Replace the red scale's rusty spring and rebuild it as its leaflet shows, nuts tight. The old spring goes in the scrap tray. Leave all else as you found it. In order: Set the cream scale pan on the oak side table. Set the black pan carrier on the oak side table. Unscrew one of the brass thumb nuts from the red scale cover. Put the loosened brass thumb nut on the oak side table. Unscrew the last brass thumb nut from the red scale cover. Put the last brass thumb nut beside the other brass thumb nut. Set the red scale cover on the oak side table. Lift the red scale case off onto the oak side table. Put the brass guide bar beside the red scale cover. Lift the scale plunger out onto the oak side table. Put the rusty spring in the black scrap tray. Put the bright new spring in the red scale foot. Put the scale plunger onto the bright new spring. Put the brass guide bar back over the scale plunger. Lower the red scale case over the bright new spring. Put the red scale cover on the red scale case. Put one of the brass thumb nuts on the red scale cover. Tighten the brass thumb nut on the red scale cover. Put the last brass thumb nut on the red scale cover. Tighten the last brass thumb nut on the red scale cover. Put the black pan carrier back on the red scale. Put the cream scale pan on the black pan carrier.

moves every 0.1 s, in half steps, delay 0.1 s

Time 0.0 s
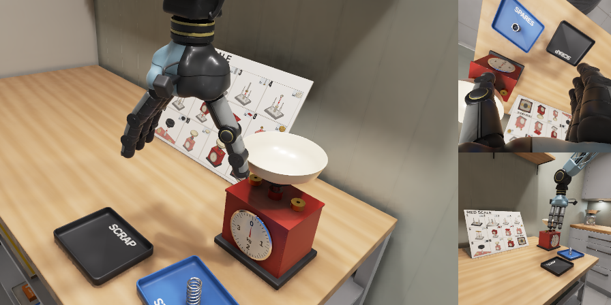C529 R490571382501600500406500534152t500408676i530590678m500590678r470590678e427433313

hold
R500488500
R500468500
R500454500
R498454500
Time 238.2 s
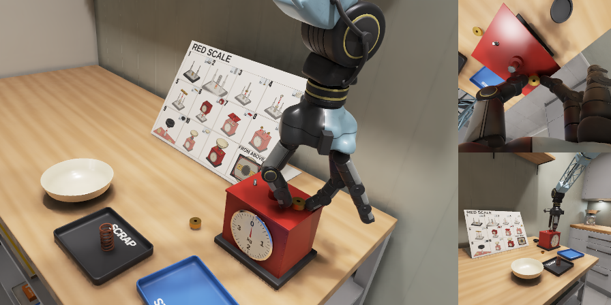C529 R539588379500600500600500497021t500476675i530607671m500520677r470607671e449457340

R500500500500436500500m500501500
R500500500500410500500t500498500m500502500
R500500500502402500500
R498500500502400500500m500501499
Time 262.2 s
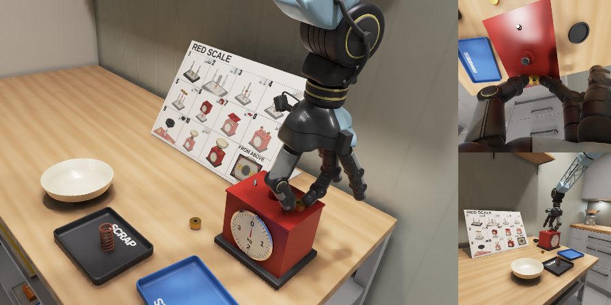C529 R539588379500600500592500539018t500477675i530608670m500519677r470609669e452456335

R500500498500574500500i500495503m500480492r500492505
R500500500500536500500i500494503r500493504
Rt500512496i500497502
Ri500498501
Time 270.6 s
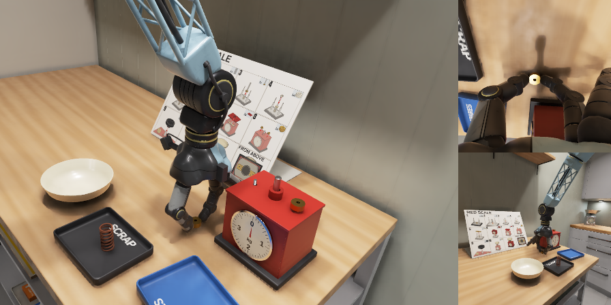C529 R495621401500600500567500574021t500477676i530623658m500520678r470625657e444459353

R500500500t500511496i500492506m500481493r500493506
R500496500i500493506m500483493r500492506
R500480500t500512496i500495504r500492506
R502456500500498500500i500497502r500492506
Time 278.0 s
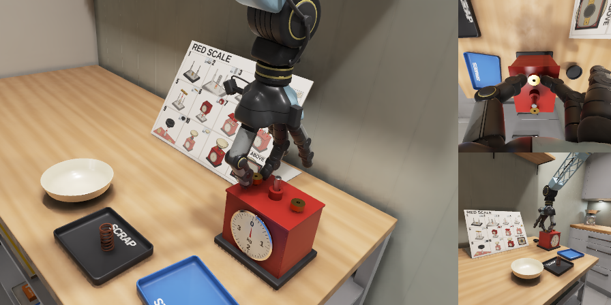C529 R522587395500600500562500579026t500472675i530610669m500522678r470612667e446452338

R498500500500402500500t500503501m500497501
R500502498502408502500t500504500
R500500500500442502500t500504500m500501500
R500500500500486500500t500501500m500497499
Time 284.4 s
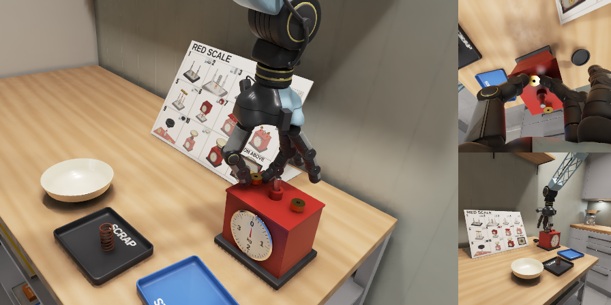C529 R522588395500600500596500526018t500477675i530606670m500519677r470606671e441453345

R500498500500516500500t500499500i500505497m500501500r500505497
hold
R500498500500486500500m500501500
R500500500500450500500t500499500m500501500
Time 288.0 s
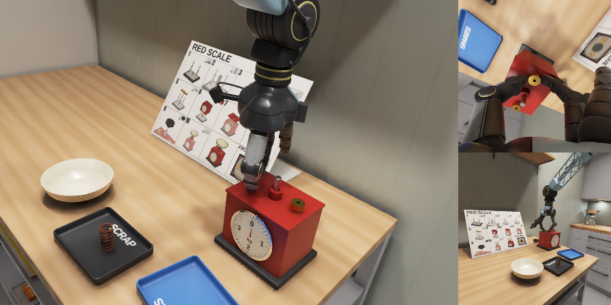C529 R522588395500600500523501597025t500474676i530620661m500522678r470619662e448453335

Rt500504498i500500499m500492497r500501500
R500500500500496500500t500509496i500496503m500485494r500493506
Rt500511495i500493506m500478491
Rt500511496i500492506r500490508
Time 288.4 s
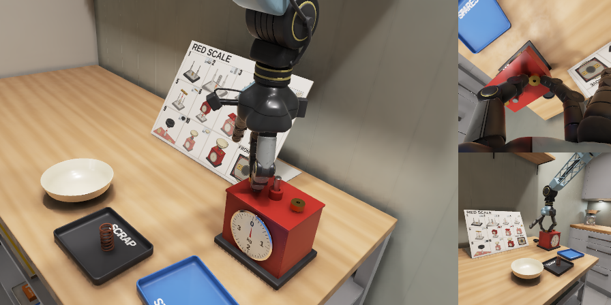C529 R521588396500600500495500600019t500477675i530622659m500520678r470624658e450454332

R500498500500506500500t500512496i500492506m500479492r500493505
R500498500500538500500i500492506r500496503
R502498498500574500500i500492505r500498501
R502498498500594500500i500492505
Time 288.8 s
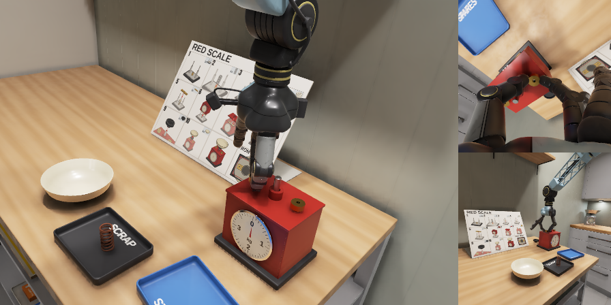C529 R521588396500600500505500600018t500477675i530614666m500518677r470608670e449453333

R500498498500600500500i500492505
R500498498498600500500i500492505m500480492r500497502e481496530
R500498498498600500500i500492505m500481492r500494503
R500500498498600500500t500511496i500492504
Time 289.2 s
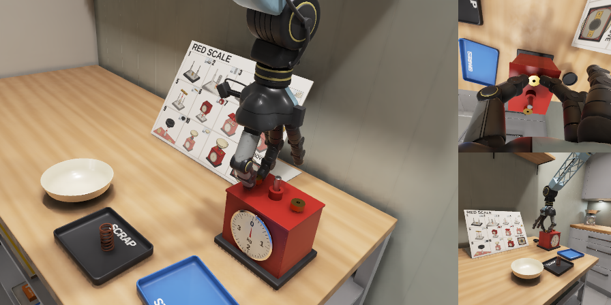C529 R522588396500600500568500574018t500477675i530604672m500518678r470608670e445453339

R500498498500600498500
R500498500500590498500t500507497i500498501m500487495
R500498500500554500500t500502499i500503499m500496499r500501500
Rt500499500m500501500r500502499
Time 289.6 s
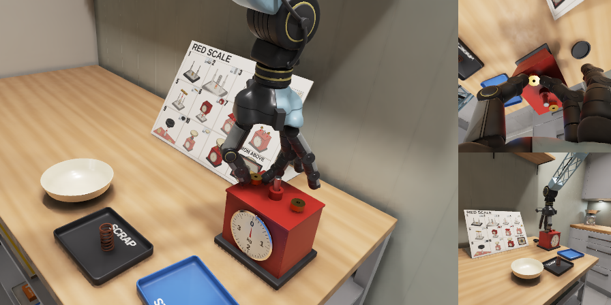C529 R522588395500600500599500513018t500477675i530597676m500518678r470602673e441452346

hold
R500498500500488500500m500501500
R500500500500454500500t500499500m500501500
R500500500500422500500t500497500m500503500
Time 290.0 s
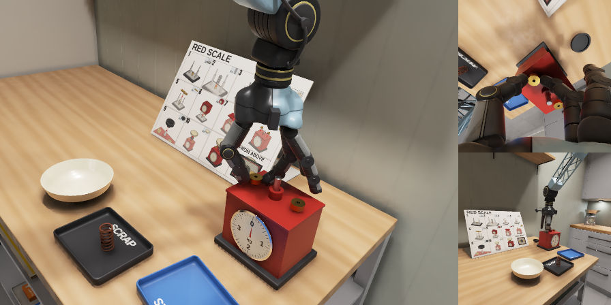C529 R522588395500600500600500507022t500475675i530600674m500520678r470603672e440453346

R500500500500404500500
R498500500500400500500
R498500500500400500500i500507496m500502500r500506497
R500500500500402500500i500514491m500502500r500513491
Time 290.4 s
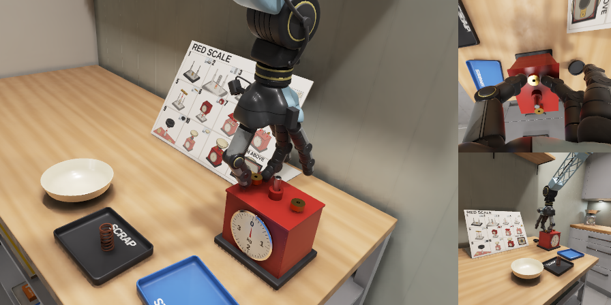C529 R522588396500600500577500564027t500473675i530600674m500523678r470604672e444452341

R500500500500402502500t500503500i500524483m500496500r500520485
R500500500500402502500t500504500r500515488
R500498500502418502500
R498498500502454500500t500504501m500499500
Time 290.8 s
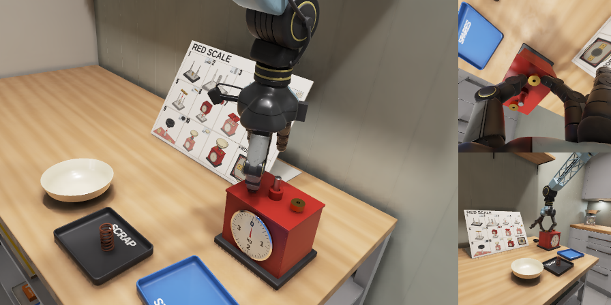C529 R522588396500600500517500599024t500474675i530621660m500521678r470621660e449453334

R498500500500502500500t500502499i500500499m500494498
R500500500498552500500t500507497i500496503m500486494r500495504e491498513
R500500500500588500500t500512495i500492506m500478491r500493506
R500500500500600500500i500492506r500493506
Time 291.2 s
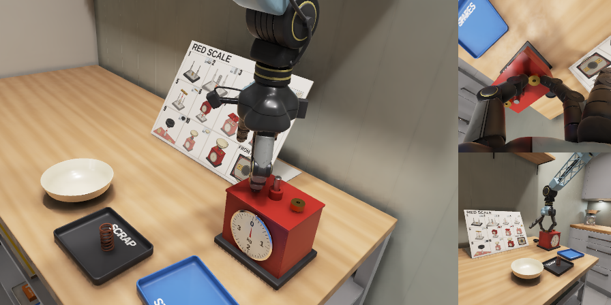C529 R522588396500600500520500598019t500477675i530619662m500519677r470622659e449453334

R500498498500602498500t500512496i500494504m500479492r500492506
R500498500498600500500i500497502r500492506
R500498498498600500500m500480492r500492506
R500498498498598500500i500502499r500492505
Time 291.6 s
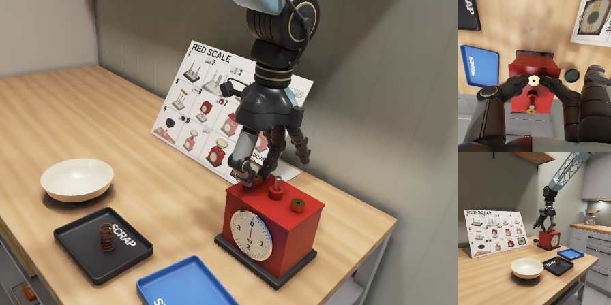C529 R522588396500600500574500567018t500477675i530606671m500518677r470614666e445452340

R500498498500598498500i500504497m500481493r500492505
R500498500500574498500t500506498i500502499m500491497r500499501
R500498500500536500500t500500499i500499500m500500501r500505497
Rt500499500m500501500
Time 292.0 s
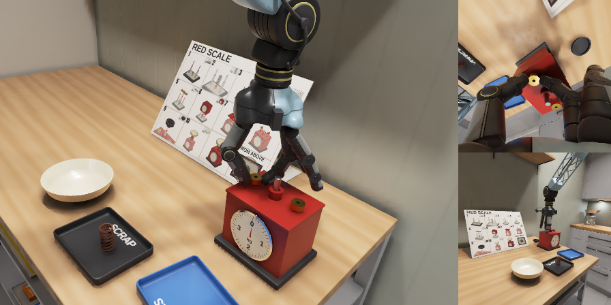C529 R522588395500600500600500508018t500477675i530606672m500518678r470606671e440452347

R500498500500498500500
R498500500500472500500t500499500i500501500m500501499
R498500500500434500500t500499500i500502499m500502500r500502499
R500500500500410500500t500498500m500503500
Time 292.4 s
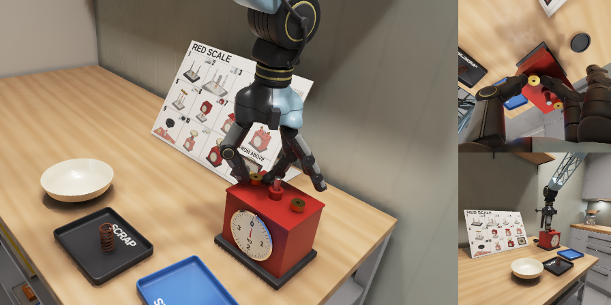C529 R522588395500600500599500511022t500475675i530605672m500520678r470611668e440452346

R500500500500402500500t500499500i500499500m500502500
R500500500500402500500i500502499r500501499
R500500500500402502500i500509494m500502500r500505496
R498500500500402502500t500501500i500519486m500499500r500512490
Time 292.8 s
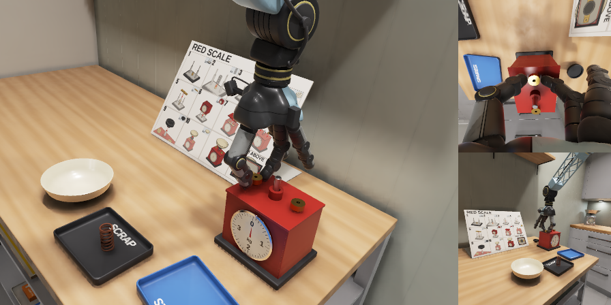C529 R522588395500600500571500570026t500474675i530606671m500523678r470613667e444452340

R498500500502400500500t500504500m500496500e526506459
R500498500502404500500m500496500
R500498498500434500500t500501500
R500500502500476500500t500503499i500502498m500493498r500499500
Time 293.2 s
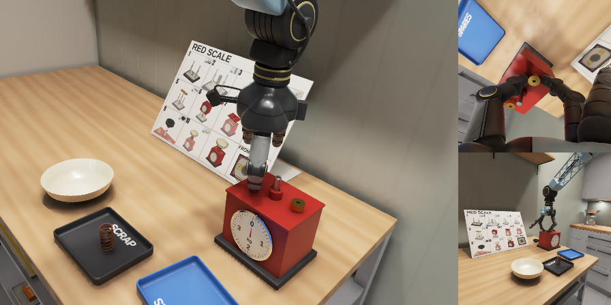C529 R522588395500600500508500600023t500475676i530622660m500522678r470624658e449453333

R498500502500530500500t500508497i500498502m500485494r500496504
R500500500500574500500t500513495i500494505m500479491r500493506
R500500500500596500500i500491507r500492506
R500498498500600500500t500513495i500491507m500480492r500492506
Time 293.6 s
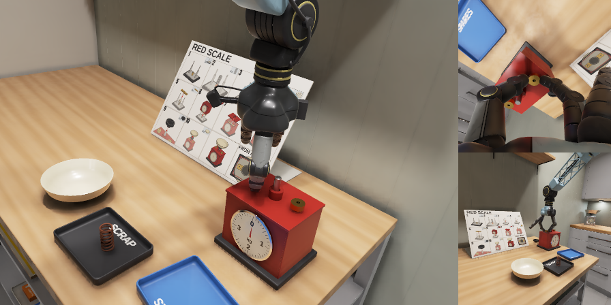C529 R522588396500600500520500598018t500477675i530620661m500519677r470621660e449453334

R500498498500600500500i500492506r500492506
R500498500498600500500i500493505r500492505
R500498500498600500500t500513496i500496502r500492505
R500498500498600500500i500498501r500492505
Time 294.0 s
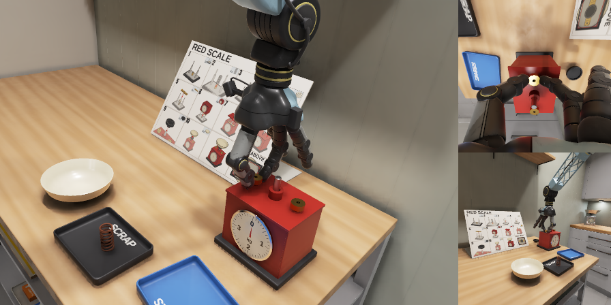C529 R522588395500600500580500560018t500477675i530610669m500519677r470611668e444453341

R500498500500590498500t500509497m500486495r500496503
R500498500500554498500t500503499m500496499r500502499e489498513
Rt500500499m500501500r500505497
Rt500499500
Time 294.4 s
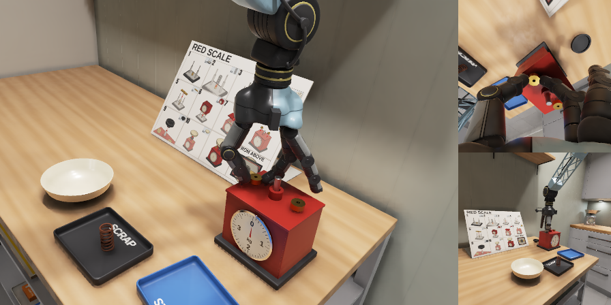C529 R522588395500600500600500505019t500477675i530608670m500519678r470605672e440453347

R500500500500488500500m500501499
R500500500500454500500t500499500
R500500500500422500500t500498500m500502500
R500500500500404502500t500498499
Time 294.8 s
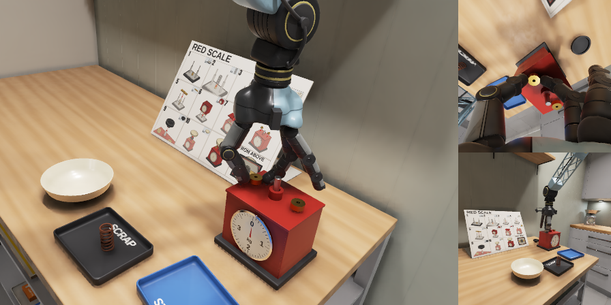C529 R522588395500600500598500517022t500475675i530608670m500521677r470609669e441453345

R498500500500400502500
R500500500500400500500
R498498500502402500500t500501500
R498498500502402502500t500501501i500517487m500498500r500515488
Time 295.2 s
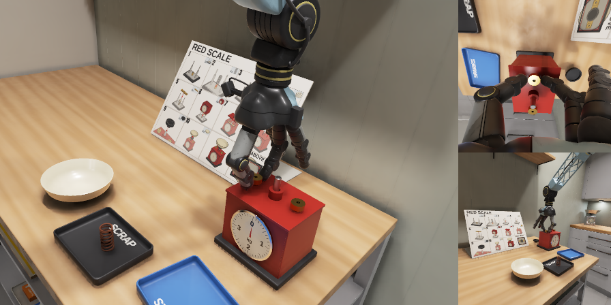C529 R522588395500600500564500577025t500473675i530608670m500522677r470609669e445453339

R500500500500402502500t500502501
R500502500500416500500t500502501m500497501
R498500500500454500500t500503501m500501501
R500498500500486500500t500501500m500500501
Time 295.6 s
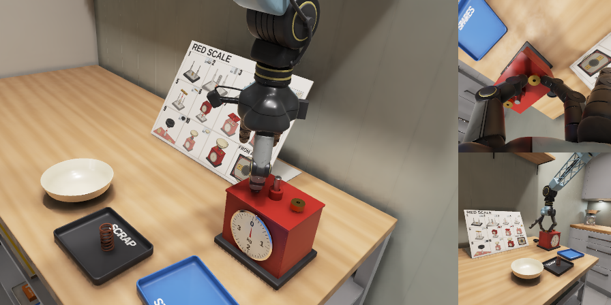C529 R522588396500600500502500600023t500475675i530623658m500521678r470623658e450454332

Rt500503499i500499500m500493497r500499501
Rt500510496i500495504m500482493r500494505
R498500500500516500500t500515495i500492507m500477491r500493506
R500498500500552500500i500492506r500492506
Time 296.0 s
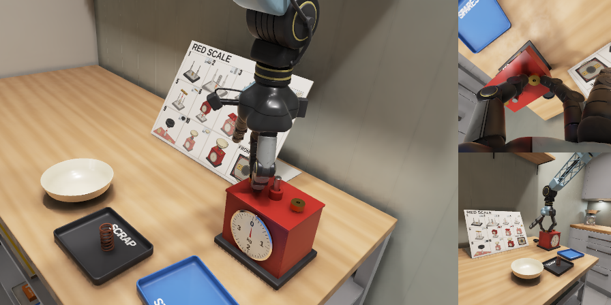C529 R522588396500600500496500600020t500477675i530621661m500519678r470623658e450454332

R500498498500584500500i500494505r500492506
R500498500500598498500i500494504r500492506
R500498500500600498500t500511496i500493504m500481493r500492505e479496528
R500498500498600500500i500494504m500482493r500492505
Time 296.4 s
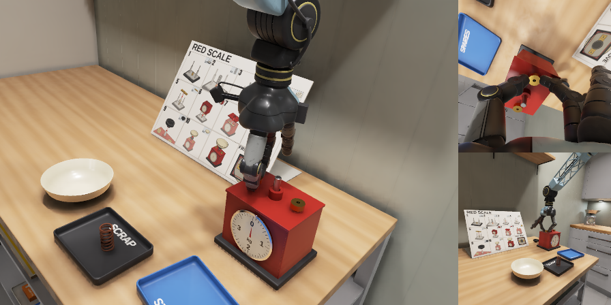C529 R522588396500600500544500590018t500478675i530612668m500519678r470613666e447453337

R500498498500600500500t500510497i500494504m500485494r500492505
R500500500500600500500t500509497i500494504m500485494r500492505
R500498500500598498500t500508497i500497502m500486495r500492505
R500500500498576500500t500504499i500500499m500493498r500498501
